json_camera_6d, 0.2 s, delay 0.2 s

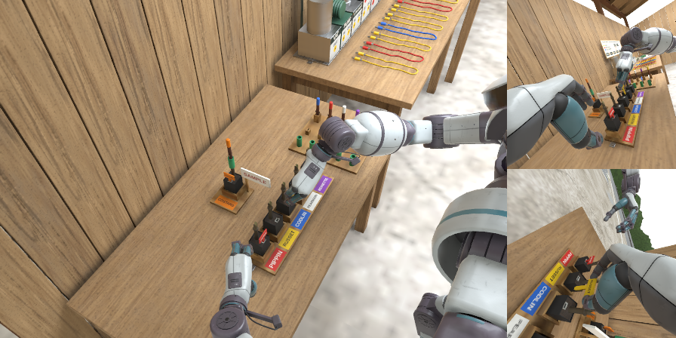R 126 81 1356, -35 42 84, -52 66 -54, 24, tips 22 27 153, 22 88 154, 9 55 79. L -11 272 1144, 17 14 98, 18 97 -17, 68, tips 21 -14 153, 30 -102 155, 6 -102 155. Base. Camera 1242, -7 -67 -74
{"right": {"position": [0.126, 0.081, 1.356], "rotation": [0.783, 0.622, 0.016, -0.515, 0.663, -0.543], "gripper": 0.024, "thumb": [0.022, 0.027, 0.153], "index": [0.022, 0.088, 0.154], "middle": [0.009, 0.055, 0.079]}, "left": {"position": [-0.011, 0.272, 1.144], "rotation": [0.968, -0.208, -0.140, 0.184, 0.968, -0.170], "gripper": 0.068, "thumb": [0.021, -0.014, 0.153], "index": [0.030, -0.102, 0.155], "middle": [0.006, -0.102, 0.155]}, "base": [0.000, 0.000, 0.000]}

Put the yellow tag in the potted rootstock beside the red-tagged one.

{"right": {"position": [0.076, 0.121, 1.353], "rotation": [0.781, 0.624, 0.027, -0.510, 0.662, -0.549], "gripper": 0.009, "thumb": [0.023, 0.041, 0.150], "index": [0.024, 0.074, 0.151], "middle": [0.009, 0.055, 0.079]}, "left": {"position": [-0.011, 0.272, 1.144], "rotation": [0.968, -0.208, -0.140, 0.184, 0.968, -0.168], "gripper": 0.068, "thumb": [0.021, -0.014, 0.153], "index": [0.030, -0.102, 0.155], "middle": [0.006, -0.103, 0.154]}, "base": [0.000, 0.000, 0.000]}
